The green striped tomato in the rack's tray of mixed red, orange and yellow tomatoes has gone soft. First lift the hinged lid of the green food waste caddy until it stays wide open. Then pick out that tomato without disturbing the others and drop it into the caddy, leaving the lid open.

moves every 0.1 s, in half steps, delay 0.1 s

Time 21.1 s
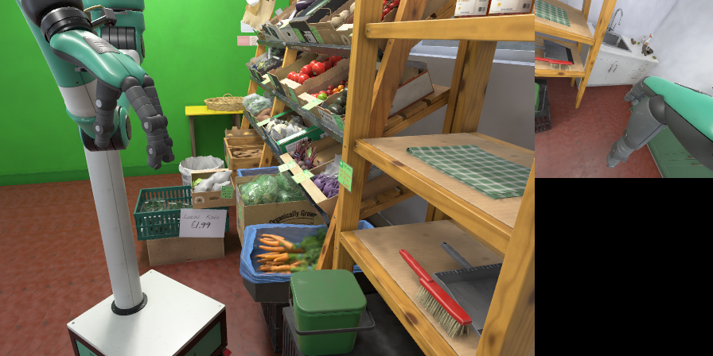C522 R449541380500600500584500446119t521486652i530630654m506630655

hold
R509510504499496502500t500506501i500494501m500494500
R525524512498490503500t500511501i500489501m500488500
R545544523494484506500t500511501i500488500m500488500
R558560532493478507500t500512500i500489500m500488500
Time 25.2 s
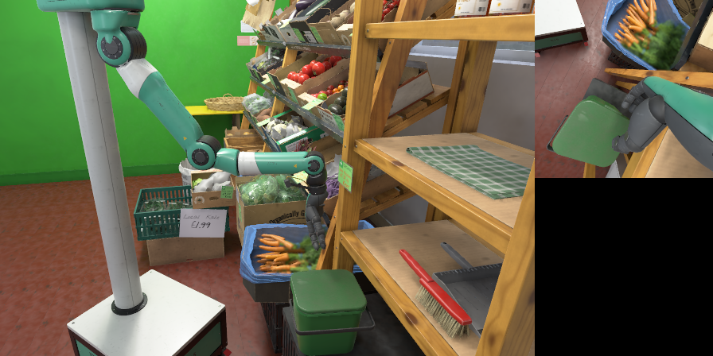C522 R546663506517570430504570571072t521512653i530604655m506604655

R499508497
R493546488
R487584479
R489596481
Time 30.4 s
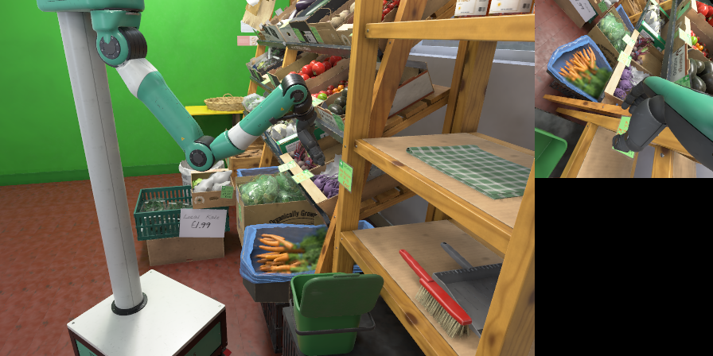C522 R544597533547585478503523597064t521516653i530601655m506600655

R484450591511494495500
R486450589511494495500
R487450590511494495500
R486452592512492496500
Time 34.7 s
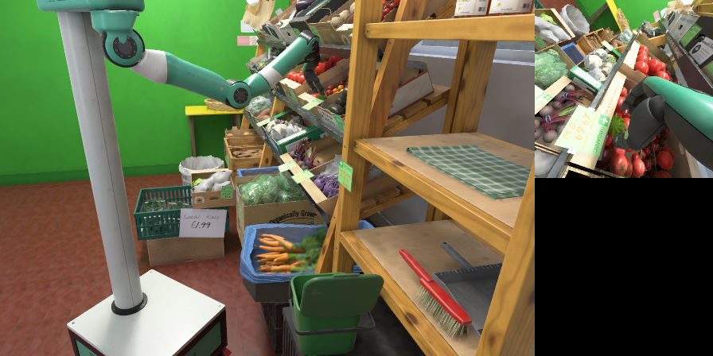C522 R560562665548587511483497599058t521519653i531597655m506598655

R513526502
R512520501
R506512502
hold
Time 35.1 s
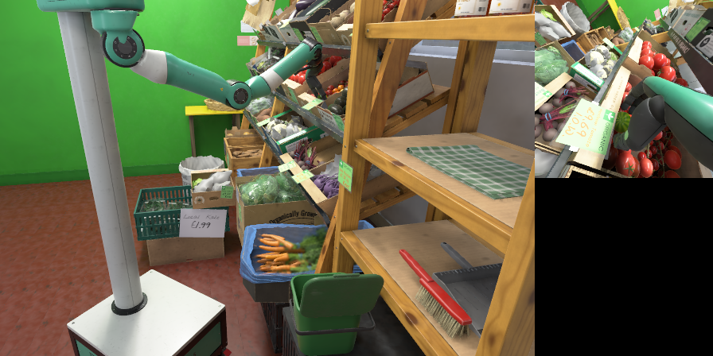C522 R563567665548587511483497599059t521518653i530597655m506598655

hold
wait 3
Rt500505500i500495500m500495500
hold
Rt500505500i500495500m500495500
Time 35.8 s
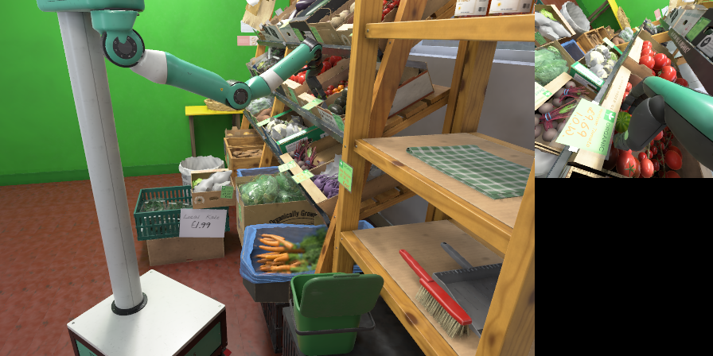C522 R563567665548587511483497599057t521519653i530596655m506596655

Rt500504500i500495500m500495500
Rt500504500i500495500m500495500
Rt500504500i500495500m500495500
Rt500504500i500495500m500495500
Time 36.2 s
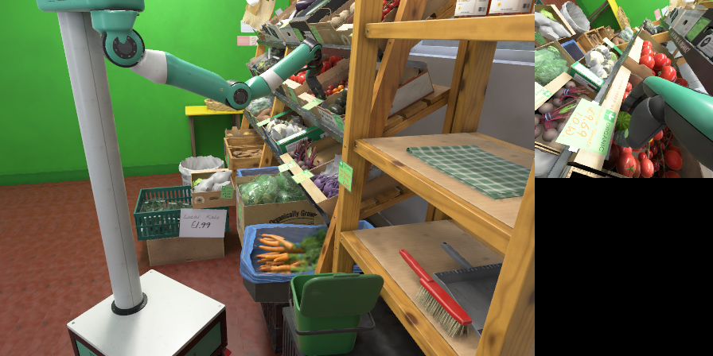C522 R563567665548587511483497599044t522525653i530589655m506589655

Rt500504500i500500499m500495500
R501500498t500499500i500501500m500495500
Rt500503499i500497499m500499499
Rt500505499i500495500
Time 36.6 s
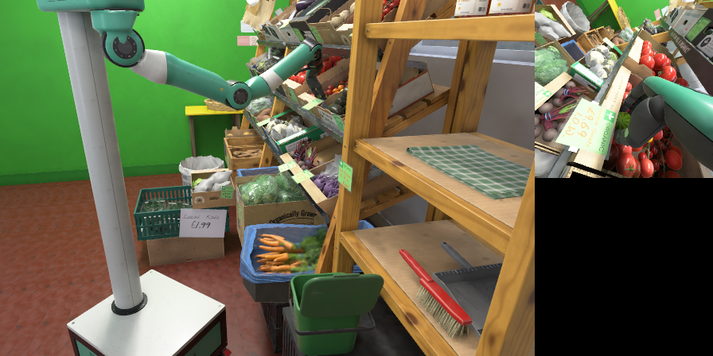C522 R563567665548587511483497599040t522527654i530588654m506585655

Ri500496500
hold
hold
hold
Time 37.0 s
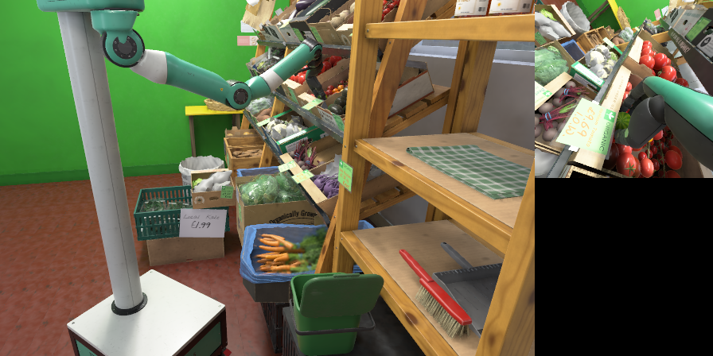C522 R563567665548587511483497599038t522527653i530587655m506585654

hold
R500498500
hold
R500496500
R500492500
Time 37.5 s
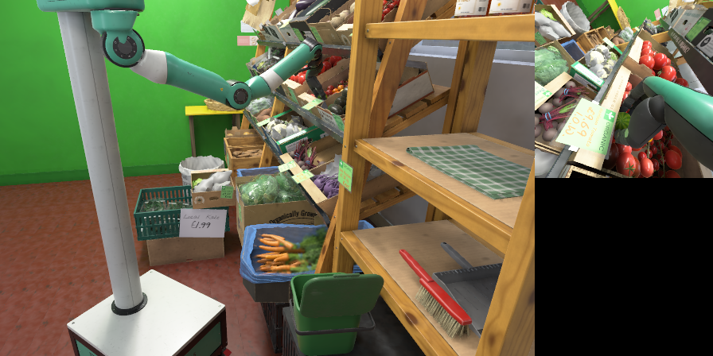C522 R563567665548587511483497599038t522527653i530587655m506585654

R500490500
R500488500
R500484500
R498476499
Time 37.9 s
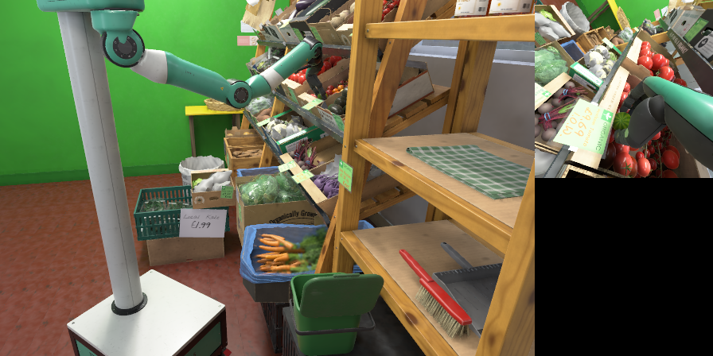C522 R563565665548587511483497599038t522527653i530587655m506585654

R492466497
R483460496
R475456495
R467452495
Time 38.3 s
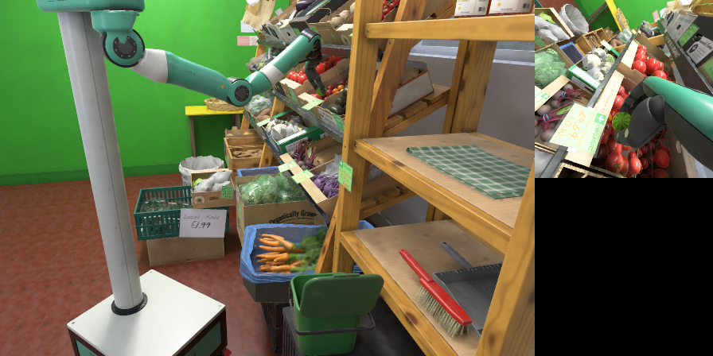C522 R561557664549587511483497599038t522527653i530587655m506585654

R472462495
R485484497
Ri500496499
Rt500505499
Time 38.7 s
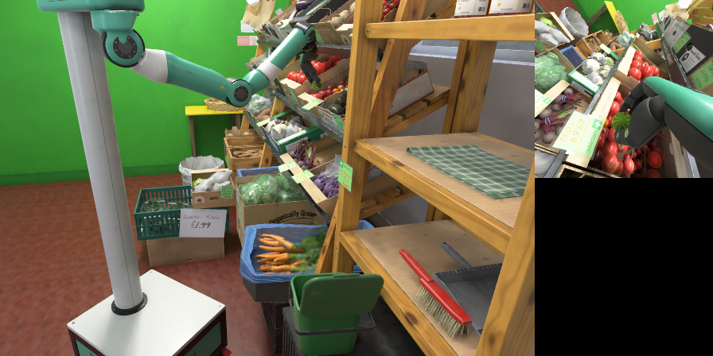C522 R556551664549587511483497599038t522527653i530587655m506585654

hold
R496496488
R489494471
R478492447503500499500
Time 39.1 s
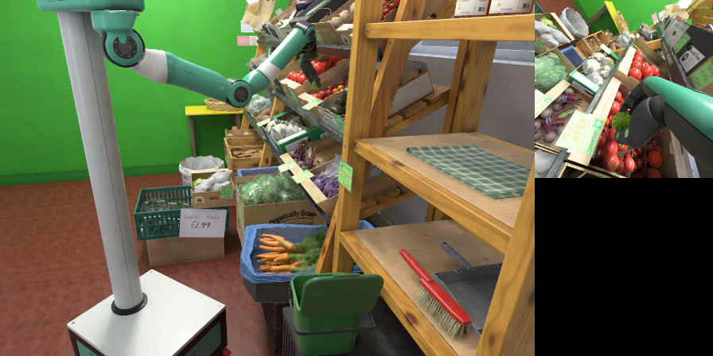C522 R555551662549587511483497599038t522528653i530586655m506585654

R469492424
R462498407501502498500
R458504404
R458510404498502499500
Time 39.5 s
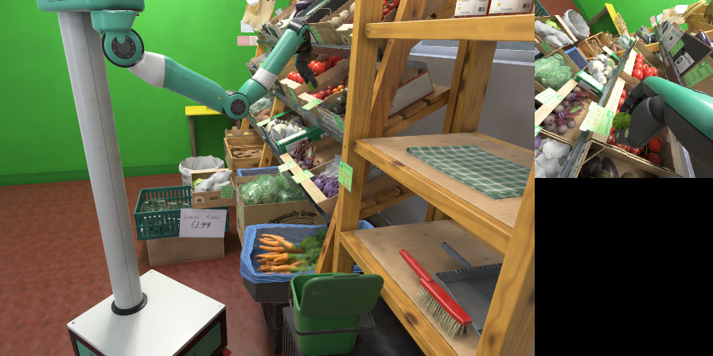C522 R548550645550586512484496599038t522528653i530586655m506585654

R462518402496502499500
R466526404494502498500
R471534403494504498500
R476540404491506499500
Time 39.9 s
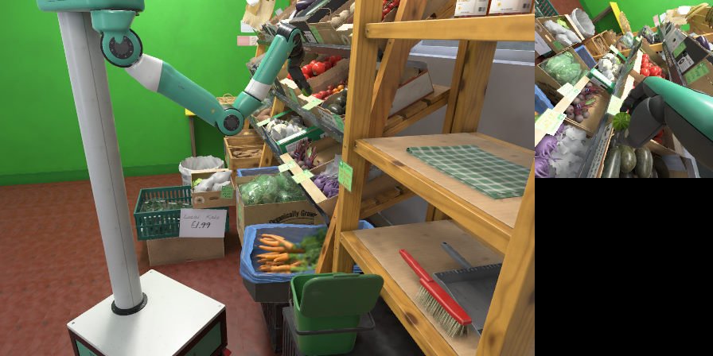C522 R540554623553584510485498599038t522528653i530586655m506585654

R480542404490506500500
R483546407490506500500
R486550406490508500500
R491552410490508500500
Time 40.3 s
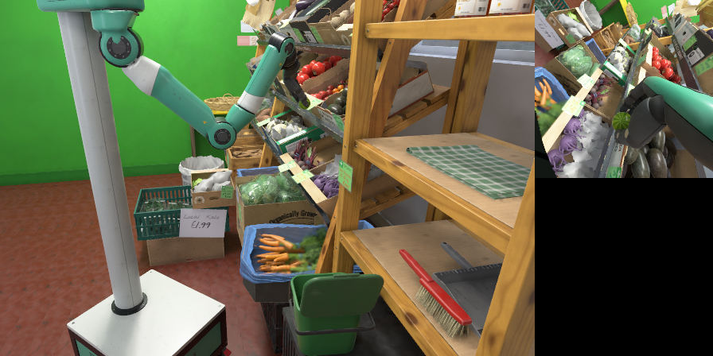C522 R536564602554584502490504599038t522528653i530586655m506585654

R494554409490508500500
R497556411490510500500
R501556413490510500500t500504499m500499500
R505558414490510500500
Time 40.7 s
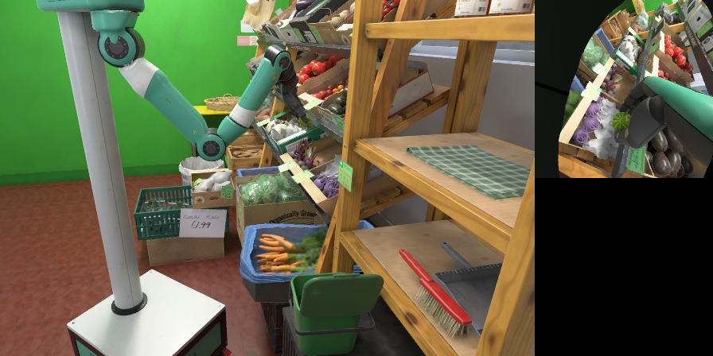C522 R535576582554584493496511599038t522528653i530586655m506585654

R505560414492510502500i499497499
R507560418492510502500
R510562417490510500500
R512564419490510500500
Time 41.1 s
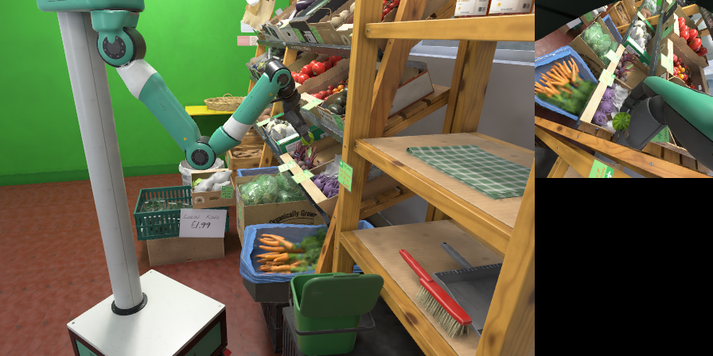C522 R537590563553584484503517599038t521527653i530586654m506585654

R513564420492510502500
R514564422492508502500
R514566422491508499500
R514568422491510499500
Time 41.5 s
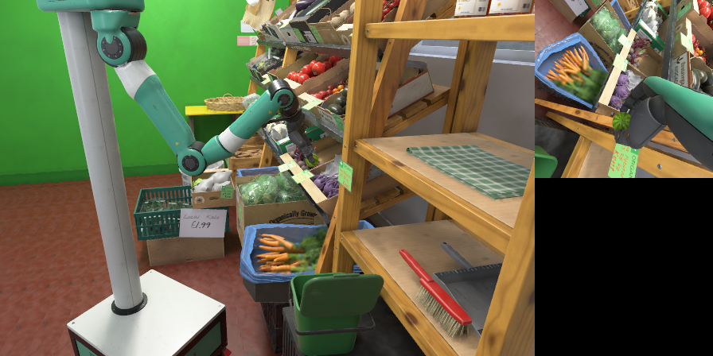C522 R540604545550583476509523597038t521527653i529586654m506585654

R513568424490510500500
R513568424490508500500
R514568425490508500500
R514570425490508500500
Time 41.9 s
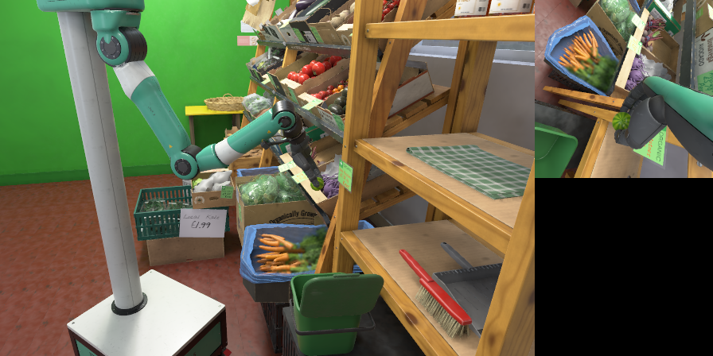C522 R543620527548581467516529594038t521527653i529586654m506585654

R513572427491506499500
R512572426491506499500
R510572427490508500500
R510572427490508500500
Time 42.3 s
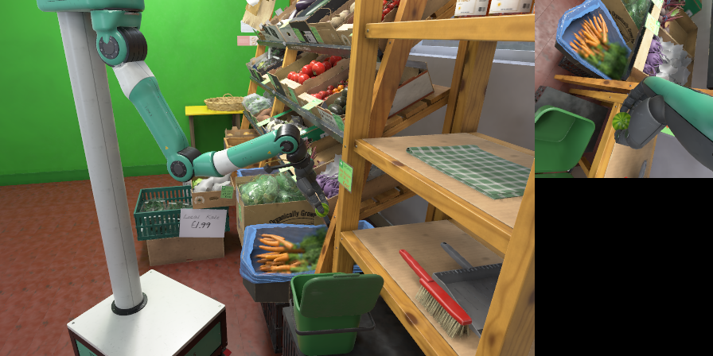C522 R545636510546579459520535591038t521527653i529586654m506585654

R510572427489506498500
R509574429489506498500
R509574429489506498500
R512574433489504498500
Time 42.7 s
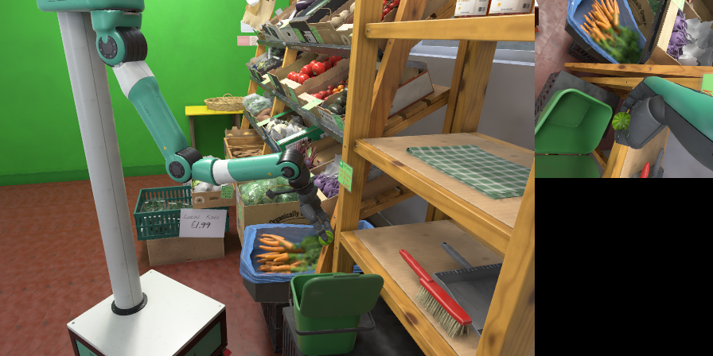C522 R548652494544575451525542587038t521527653i529586654m506585654

R513576439489504498500
R513582446491502499500
R511582455494502498500
R509580465
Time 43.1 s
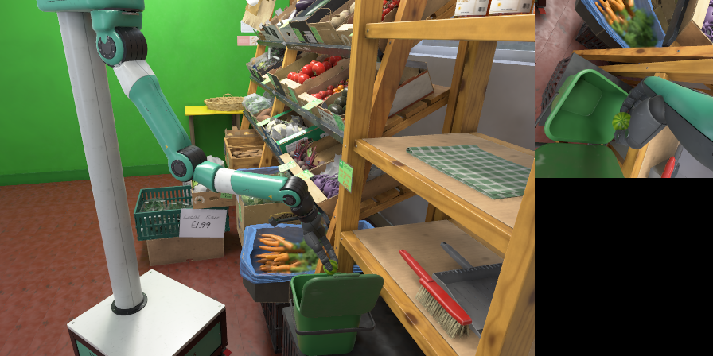C522 R550670480543572445527547584038t521527653i529586654m506585654

R505576475498500499500
R499570480498500499500
R497564483
R493554488
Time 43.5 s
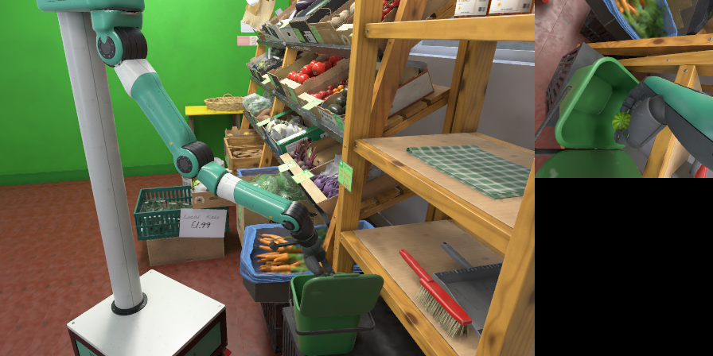C522 R550687474543570444528549583038t521527653i529586654m506585654

R491540492499500502500
R492524497
R498508499
Rt500504500i500497500
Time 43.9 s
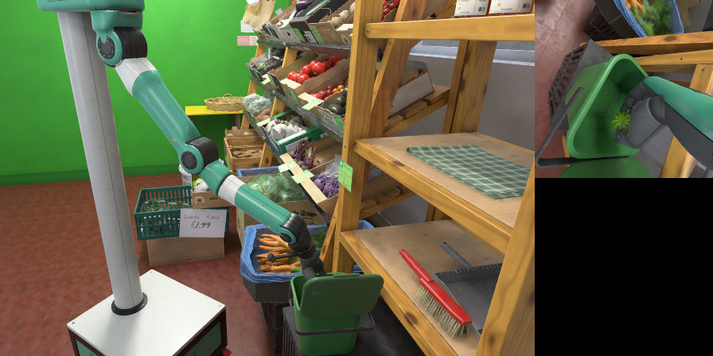C522 R549695472543570443528549582038t521527653i529586654m506585654

Rt500503500
hold
R500500500
Rt500503500i500498500
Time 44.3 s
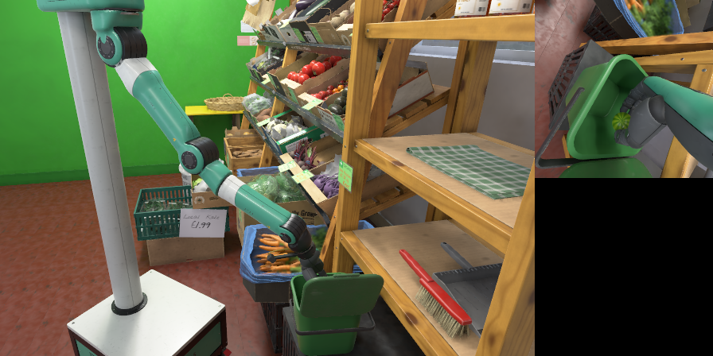C522 R549695472543570443528549582038t521527653i530586655m506585654

Rt500501500i500499500m500499500
R500500500t500499500i500501500m500501500
Rt500499500i500501500m500502500
R502496501t500498500i500502500m500503500
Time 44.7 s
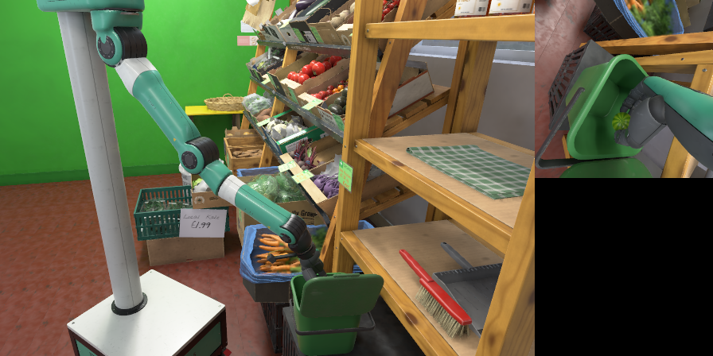C522 R549695472543570443528549582040t521526653i530587655m506586654

R504484501t500497500i500504500m500505500
R506470502501500498500t500492500i500509500m500510500
R505454503t500487500i500513500m500514500
R503442502t500487500i500513500m500514500
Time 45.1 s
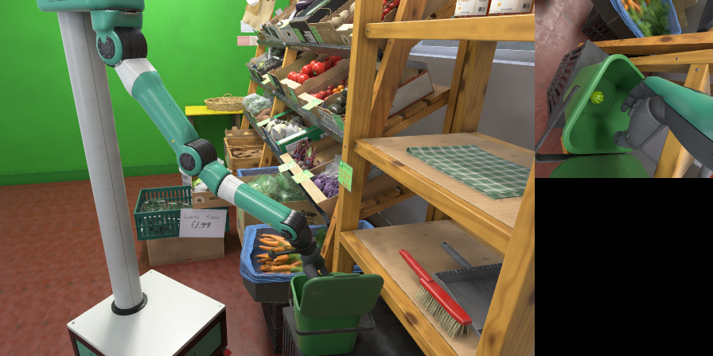C522 R550690473543571444528549583053t521521654i530594655m506594655

R498434503t500492500
R491428503
R482424505
R472422505
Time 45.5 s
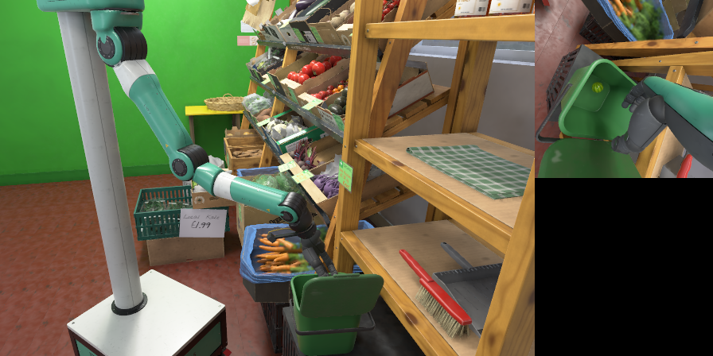C522 R548675473543570444528548583074t521511654i530605655m506605654

R464418507
R456414509
R449418511
R447424510499502502500
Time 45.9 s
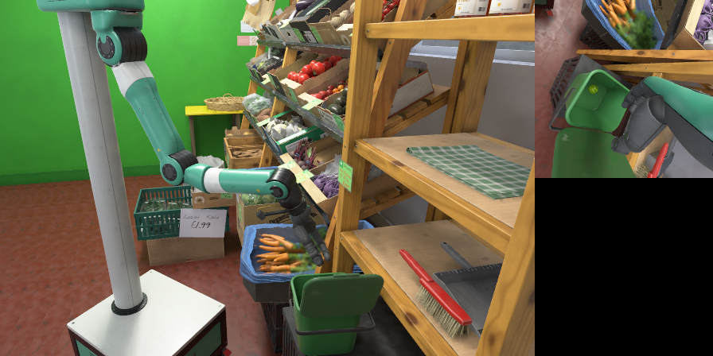C522 R540657476544570444528548583074t521510654i530605655m506605654

R456442509
R468460508
R485480504
R497494501
